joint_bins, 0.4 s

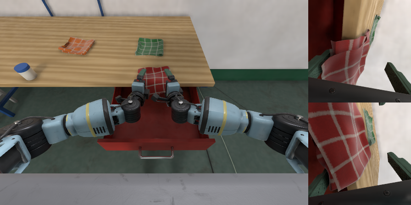R joints 84 27 -88 96 -22 -60 5, 638 -61 819, 95 18 -24, 24 3 97, 110. L joints 80 24 -83 94 -23 -60 0, 641 50 816, 95 -17 -25, 25 -4 97, 110. Torso joints 384. Base. Head 0 55. Camera 194 0 1276, 57 0 -82, 0 -100 0

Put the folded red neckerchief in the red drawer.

127 128 128 130 127 126 128 162 126 129 128 130 126 127 129 162 128 128 128 128 128 128
